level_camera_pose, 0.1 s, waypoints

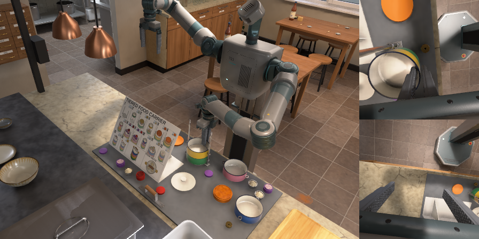R -147 644 1601, 0 100 0, 72 0 -69, 128. L 185 1003 1178, 1 100 -1, 68 0 74, 15. Base. Camera 1102, 3 59 81, 100 -4 0
R463661650500600500572500431128 L546751545501600499568500574015 B500500500

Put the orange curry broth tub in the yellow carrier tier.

L546743544501600499569500573015
